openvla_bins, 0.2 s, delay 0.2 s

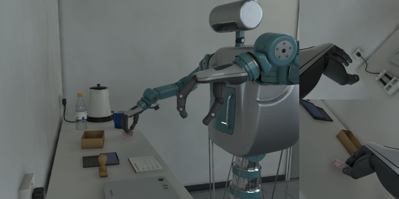R -110 162 1529, -17 98 9, -89 -11 -45, 0, tips 15 39 124, 21 53 125, 4 55 124. L 104 35 655, -34 93 13, 94 33 12, 40, tips 15 -19 125, 21 -74 125, 4 -74 125. Camera 454, 0 -99 -16

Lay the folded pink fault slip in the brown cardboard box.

128 128 128 128 128 128 0 128 127 128 128 129 128 128 128 129 128 128 128 128 128 128 106 128 128 128 128 128 128 128 128 128
